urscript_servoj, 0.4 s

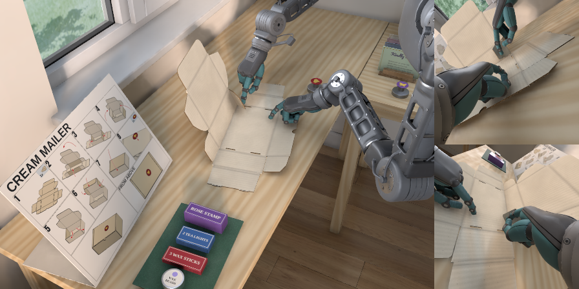R joints 43 57 -74 107 69 -38 -14, 456 -163 38, -1 1 -100, 51 86 0, 0, tips 32 78 95, 29 111 121, 5 40 64, -10 37 59. L joints 2 13 -69 108 -37 -78 70, 325 -59 -2, 19 -2 -98, -98 4 -19, 0, tips 32 -78 94, 29 -110 121, 6 -40 64, -10 -38 59. Torso joints 370. Base. Camera 320 1049 873, 16 -74 -66, -98 -19 -2
servoj([0.7547, 0.9916, -1.2934, 1.8630, 1.1968, -0.6678, -0.2440]) # right
rq_move(255) # right
set_thumb([0.032, 0.078, 0.095]) # right
set_index([0.029, 0.111, 0.121]) # right
set_middle([0.005, 0.040, 0.064]) # right
set_ring([-0.010, 0.037, 0.059]) # right
servoj([0.0406, 0.2352, -1.2066, 1.8875, -0.6496, -1.3561, 1.2289]) # left
rq_move(255) # left
set_thumb([0.032, -0.078, 0.094]) # left
set_index([0.029, -0.110, 0.121]) # left
set_middle([0.006, -0.040, 0.064]) # left
set_ring([-0.010, -0.038, 0.059]) # left
set_torso([0.370])
set_base([0.000, 0.000, 0.0000])

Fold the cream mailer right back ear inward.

servoj([0.7413, 0.9181, -1.2870, 1.8197, 1.0771, -0.6708, -0.0999]) # right
set_index([0.030, 0.111, 0.121]) # right
servoj([0.0378, 0.2324, -1.2041, 1.8793, -0.6246, -1.3635, 1.2147]) # left
set_thumb([0.033, -0.078, 0.094]) # left
set_index([0.029, -0.099, 0.125]) # left
set_base([0.000, 0.000, 0.0001])
